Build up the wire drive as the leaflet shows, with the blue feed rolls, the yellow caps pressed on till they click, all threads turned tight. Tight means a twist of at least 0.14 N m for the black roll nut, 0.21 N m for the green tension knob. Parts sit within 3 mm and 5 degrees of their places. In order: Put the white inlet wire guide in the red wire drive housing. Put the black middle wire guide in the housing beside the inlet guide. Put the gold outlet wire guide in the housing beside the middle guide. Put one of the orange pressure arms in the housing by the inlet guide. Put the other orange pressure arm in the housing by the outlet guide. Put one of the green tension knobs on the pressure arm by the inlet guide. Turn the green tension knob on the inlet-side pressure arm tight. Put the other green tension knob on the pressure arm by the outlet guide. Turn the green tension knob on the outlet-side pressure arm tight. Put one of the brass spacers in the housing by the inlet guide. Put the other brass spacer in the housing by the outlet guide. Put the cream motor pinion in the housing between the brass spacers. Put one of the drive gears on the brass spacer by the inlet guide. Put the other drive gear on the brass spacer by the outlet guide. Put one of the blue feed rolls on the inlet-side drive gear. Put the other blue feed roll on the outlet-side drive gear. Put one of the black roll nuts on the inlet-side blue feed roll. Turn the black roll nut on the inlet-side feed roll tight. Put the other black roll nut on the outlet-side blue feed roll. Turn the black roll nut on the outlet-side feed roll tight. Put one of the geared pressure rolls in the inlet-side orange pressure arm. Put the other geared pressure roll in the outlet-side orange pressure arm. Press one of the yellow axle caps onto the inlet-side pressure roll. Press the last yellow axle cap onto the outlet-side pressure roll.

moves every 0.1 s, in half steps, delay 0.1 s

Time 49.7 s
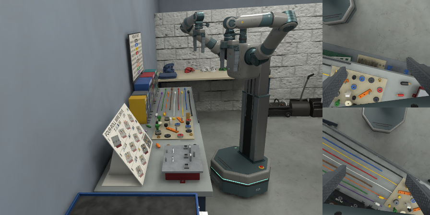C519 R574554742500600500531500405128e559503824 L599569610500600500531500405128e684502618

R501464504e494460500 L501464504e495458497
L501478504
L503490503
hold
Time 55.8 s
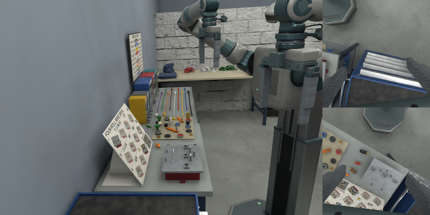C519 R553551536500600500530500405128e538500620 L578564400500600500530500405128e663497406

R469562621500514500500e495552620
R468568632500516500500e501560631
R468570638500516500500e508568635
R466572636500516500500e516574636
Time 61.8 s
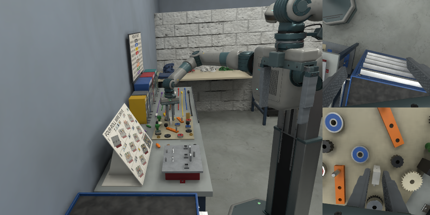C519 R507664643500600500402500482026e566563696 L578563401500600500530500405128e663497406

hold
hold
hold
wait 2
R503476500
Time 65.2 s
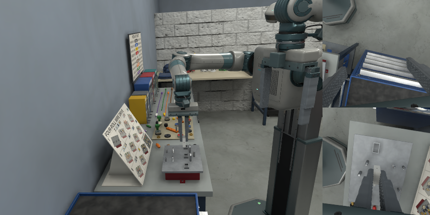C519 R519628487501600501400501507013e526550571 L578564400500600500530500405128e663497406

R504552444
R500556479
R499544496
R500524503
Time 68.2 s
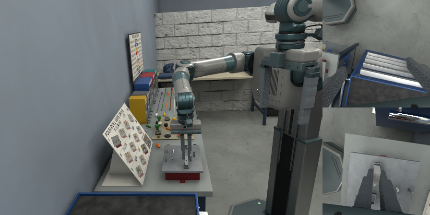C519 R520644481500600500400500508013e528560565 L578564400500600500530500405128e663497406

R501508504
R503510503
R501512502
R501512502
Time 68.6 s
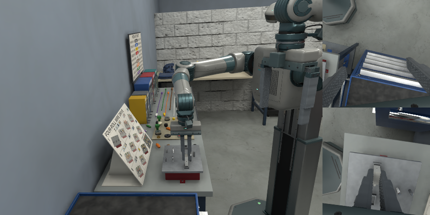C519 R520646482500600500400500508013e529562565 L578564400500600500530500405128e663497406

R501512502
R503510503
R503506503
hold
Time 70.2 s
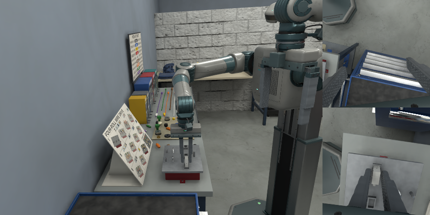C519 R519646481500600500400500508023e529562565 L578564400500600500530500405128e663497406

R494412534
R484426571
R474458609500502500500
R468490638
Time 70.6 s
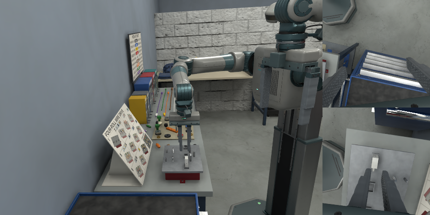C519 R517634491499600500400499508023e525554576 L578564400500600500530500405128e663497406

R465506650502502499503e470492631
R465514653502502499500
R467514652
R467516652502502499500
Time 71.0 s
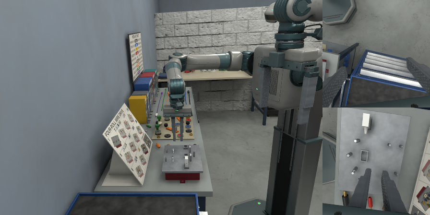C519 R511636516499600500400499509025e520553600 L578564400500600500530500405128e663497406

R467514652
R465514653500502500500
R465514653500504500500e515504632
R467514652
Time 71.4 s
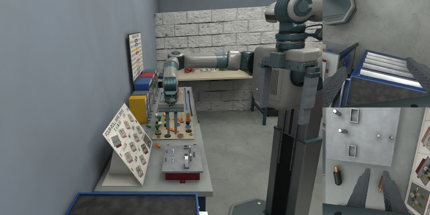C519 R505639541499600499401499510026e521554624 L578564400500600500530500405128e663497406

R465514650
R465514650
R465514650502502499500
R464514652e542508608
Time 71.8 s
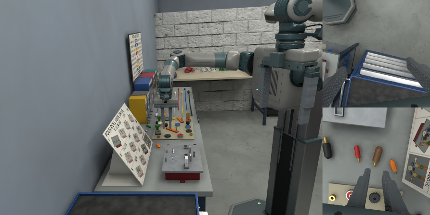C519 R499641567500600499401500511026e527555646 L578564400500600500530500405128e663497406

R465514650e545502599
R465516650500502500500
R465514650
R465514650501502502500
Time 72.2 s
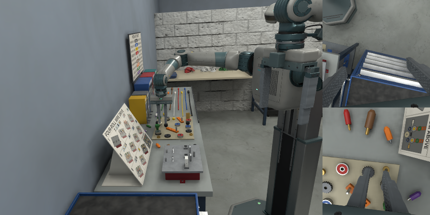C519 R492644592500600499401500513026e535556664 L578564400500600500530500405128e663497406

R465516650501502502500
R469522642
R471530630e537514550
R476534610e527508535
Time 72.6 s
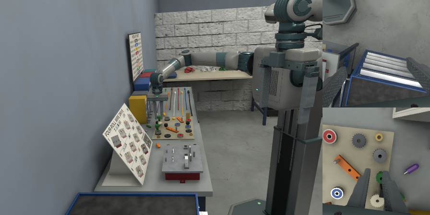C519 R486648617500600499401500513026e544559676 L578564401500600500530500405128e663497406

R479534589e517508520
R485530565501502502500e510512512
R492524543
R495514525
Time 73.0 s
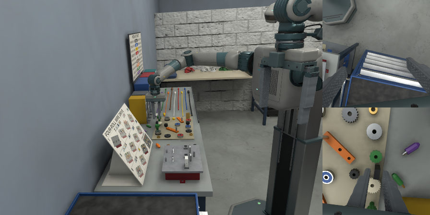C519 R483654629500600500401500514026e547561680 L578564401500600500530500405128e663497406

hold
hold
R503498500
hold
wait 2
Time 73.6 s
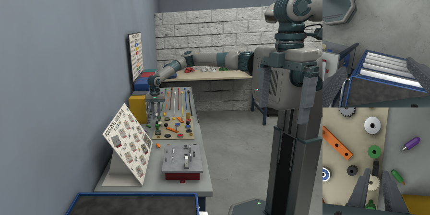C519 R483655631499600500401499514026e548561680 L578564401500600500530500405128e663497406

hold
R503498497
hold
R502498496
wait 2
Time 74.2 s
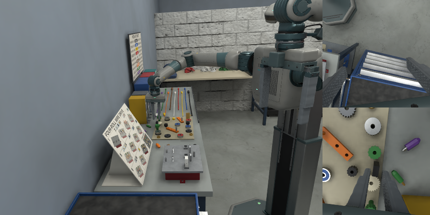C519 R483655630499600500401499514026e548561680 L578564401500600500530500405128e663497406

hold
R504512502
R506526500
R506540500
R503544500
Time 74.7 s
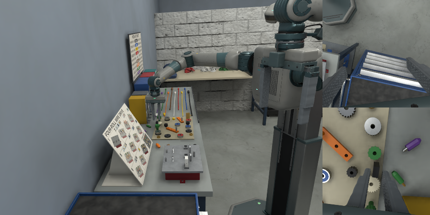C519 R483657630500600500401500514026e547562680 L578564401500600500530500405128e663497406

R503536500
R503526500
hold
hold
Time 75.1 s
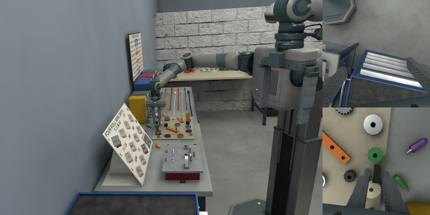C519 R483664630500600500401500514026e547565679 L578564401500600500530500405128e663497406

R500500500
hold
hold
R503498500
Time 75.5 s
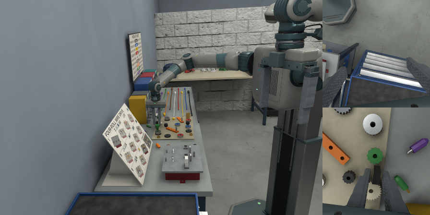C519 R483664630499600500401499514026e546565679 L578564401500600500530500405128e663497406

R503498500500498500474
hold
hold
hold
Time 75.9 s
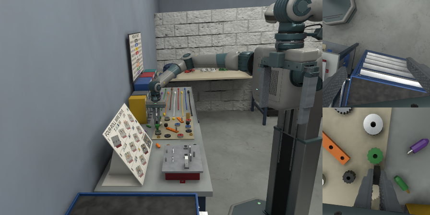C519 R483664630500600500401500513013e546565679 L578564401500600500530500405128e663497406

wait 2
R503476500
R503452500
R502416499
R505392493
R514386464e497456497
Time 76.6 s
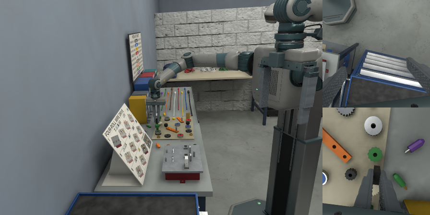C519 R483655630499600500401499513013e548561681 L578564401500600500530500405128e663497406

R524396430
R534426392
R542454370
R544472357500498497500e446484430
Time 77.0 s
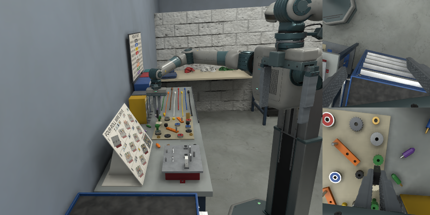C519 R487639618499600500401499513013e545555677 L578564401500600500530500405128e663496406

R547480355e444482422
R547482355499496498500
R547480355
R548482356
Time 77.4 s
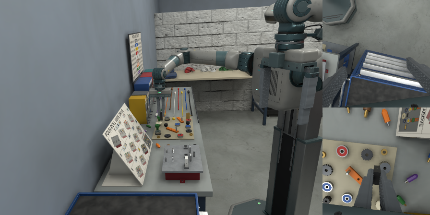C519 R494636593500600501401500512013e535552663 L578564400500600500530500405128e663498407

R547482355
R547482355498498501500e449490388
R547482355e453488380
R547482355500496500500e458488373
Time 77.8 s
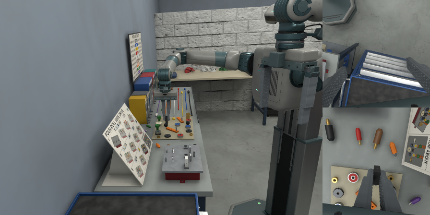C519 R502633568500600501401500511013e527550645 L578564400500600500530500405128e663497406

R547484355e464490368
R545482356e471492367
R545482356497498500500e478492363
R545482356e486492360
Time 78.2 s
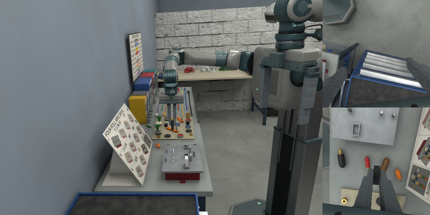C519 R509630543500600501400500510013e521548623 L578564400500600500530500405128e663497406

R545482356498498501500
R547482358498498501500
R545488362
R539518385498498501500
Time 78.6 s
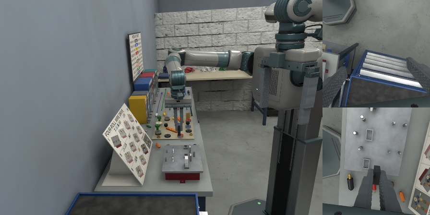C519 R517628518500600501400500509013e521547599 L578564400500600500530500405128e663497406

R529550414
R517572452
R507574481
R502562499
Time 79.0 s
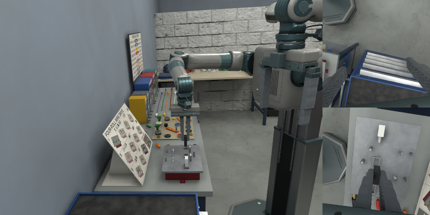C519 R521636503500600501400500508013e522554587 L578564400500600500530500405128e663497406

R503542503
R501522502
hold
hold
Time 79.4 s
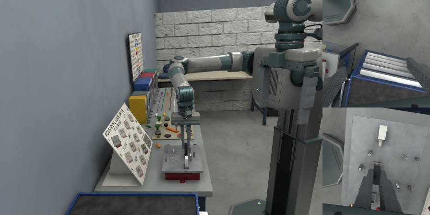C519 R521643503500600500400500508013e522557586 L578564400500600500530500405128e663497406

hold
hold
hold
hold
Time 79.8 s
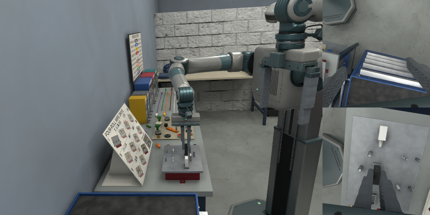C519 R521643503500600500400499508013e522557586 L578564400500600500530500405128e663497406

R501498504
R502498506
hold
hold
R501498504
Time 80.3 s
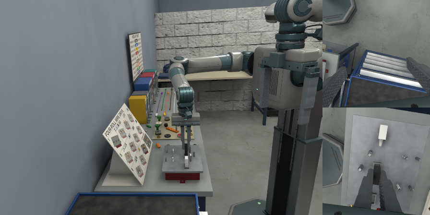C519 R521644503500600500400499508013e522557587 L578564400500600500530500405128e663497406

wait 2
R501500502
R501504502
R501510502
R500512503
R500512503
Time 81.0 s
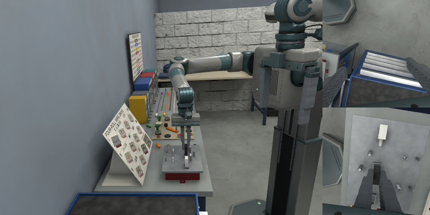C519 R521645503500600500400500508013e522558586 L578564400500600500530500405128e663497406

R500512503
R503512503
R503512503
R503508503
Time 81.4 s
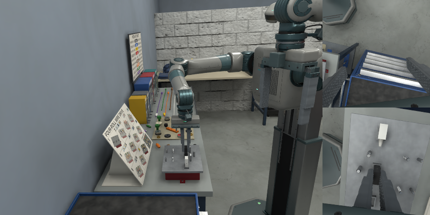C519 R521647503500600500400500508013e522560586 L578564400500600500530500405128e663497406

hold
hold
hold
R503500503499500498510
hold
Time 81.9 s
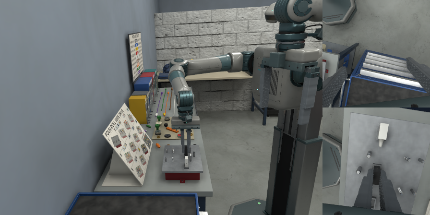C519 R521648503499600500400499508013e522560586 L578564400500600500530500405128e663497406

hold
hold
hold
hold
R501476502
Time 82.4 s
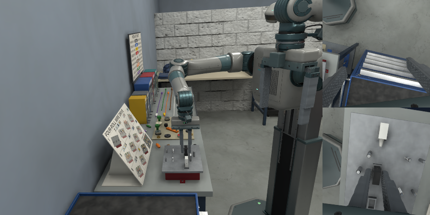C519 R521648503500600500400500508023e522561587 L578564400500600500530500405128e663497406

R502450506
R502420524e497448521
R507410552500498500500
R511434593500496500500
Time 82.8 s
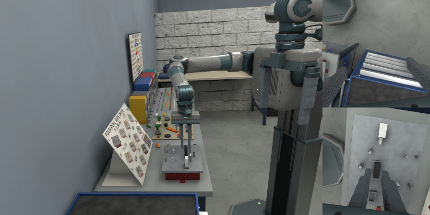C519 R522638506500600500400500508023e521553591 L578564400500600500530500405128e663497406

R517468630500492500500
R519498655502492499500
R521510663502492499515
R521514663502492499500e511502646
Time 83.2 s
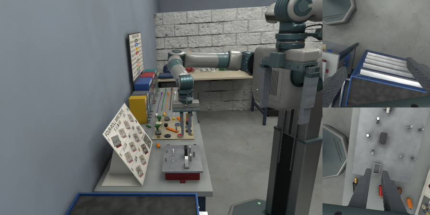C519 R524635529499600499400499503031e520550613 L578564401500600500530500405128e663497406

R523514662502492499500e521502651
R523514662502490499500e531504650
R521514663502490499500e542508654
R521514666502490499500e553510652
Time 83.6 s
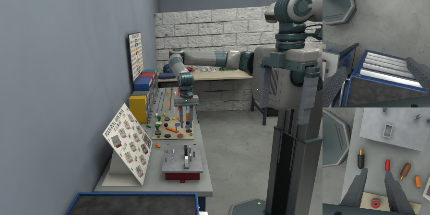C519 R528637556499600499400499498038e525551640 L578564400500600500530500405128e663497406

R522514665502492499500e564512653
R522514665502492499500e577516652
R521514663502492499500e590518652
R521514661502490499500e602520647
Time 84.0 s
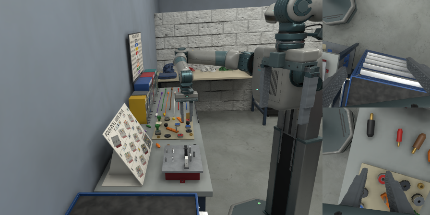C519 R531640584500600499400500493038e538553667 L578564400500600500530500405128e663497406

R521514661502490499500e614520640
R521514661502490499500e624518630
R521512661503492500500e636520626
R521512661501492502500e644524611
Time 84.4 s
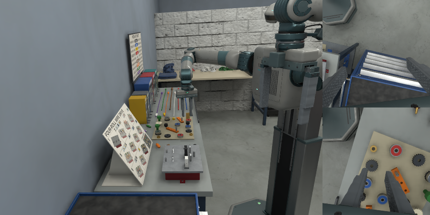C519 R534642612500600499401500487038e559556691 L578564401500600500530500405128e663497406

R521512661501492502500e650526598
R521514661502492499500
R522516658502492499500
R521522651502492499500
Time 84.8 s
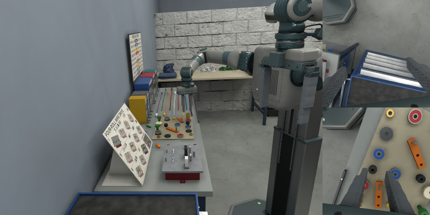C519 R537644639500600499402500482038e586561707 L578564401500600500530500405128e663497406

R519530636
R516534615e589514524
R513536592e567514517
R508530564
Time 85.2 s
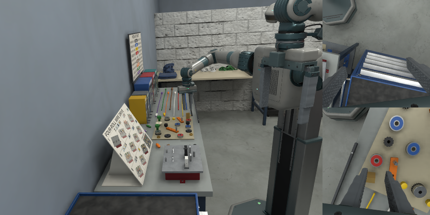C519 R540650660501600499402500480038e604564713 L578564401500600500530500405128e663497406

R507522542
R505512525
hold
R503500503501500502500
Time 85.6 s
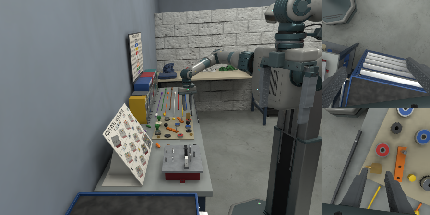C519 R541653665501600500402500480038e607564713 L578564401500600500530500405128e663497406

hold
hold
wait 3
R502498496
hold
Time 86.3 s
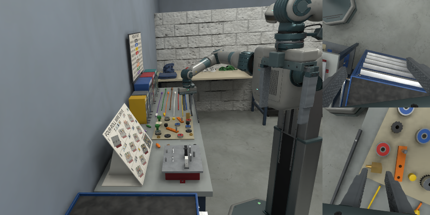C519 R541653665500600500402500480038e607564713 L578564401500600500530500405128e663497406

hold
hold
hold
R503512500
R503528500500502500500
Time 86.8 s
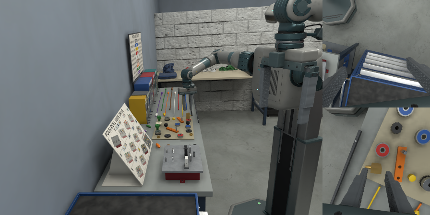C519 R541653665500600500402500480038e607564713 L578564401500600500530500405128e663497406

R503540500
R502542499
R504536499
R502526499
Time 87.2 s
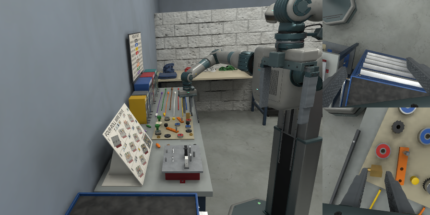C519 R541660665500600500402500480038e604564713 L578564401500600500530500405128e663497406

R503514500
hold
hold
hold
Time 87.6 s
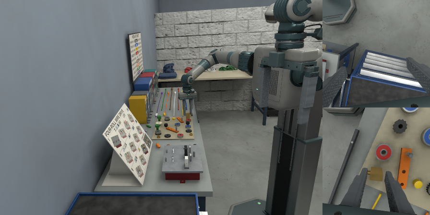C519 R541663665500600500402500481038e604564713 L578564401500600500530500405128e663497406

R502498499500500500462
hold
hold
R503498500
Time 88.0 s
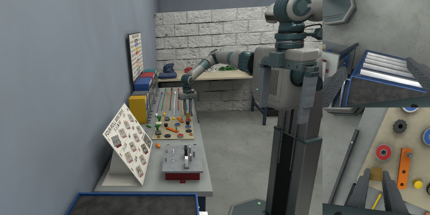C519 R541663665500600500402500480025e603564713 L578564401500600500530500405128e663497406

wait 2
R503476500
R503450500
R500412497e529506507
R501386489
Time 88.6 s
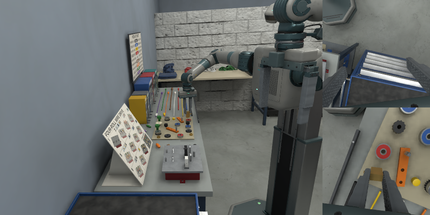C519 R541656665500600500402500481025e606564713 L578564401500600500530500405128e663497406

R496382456500508500500
R493398414500520500500
R487430377500538500500
R482458355500552500500
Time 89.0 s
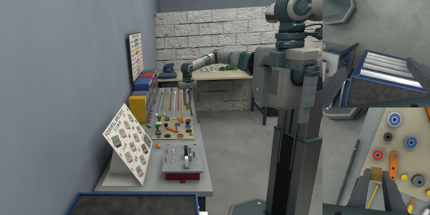C519 R539639653499600500400499491025e600563712 L578563401500600500530500405128e663497406

R481474345499560498500
R483480341499564498500
R486480341497564500500e343466418 Le497500500
R486482341498566501500e346466405
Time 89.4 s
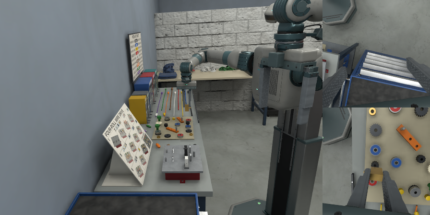C519 R536635627500600501404500527025e574558701 L577564401500600500530500405128e663497406

R484480343498566501500e350464389
R483480341498566501500e356466378
R483482341498564501500e367468369
R483482341498564501500
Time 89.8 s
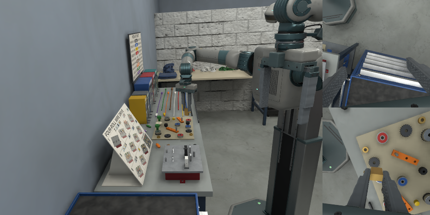C519 R532632600500600501421499561025e549552682 L578564401500600500530500405128e663497406

R483482341497566500500
R484480343497566500500
R483480344498566501500e416480343
R483480344498564501500e429478343
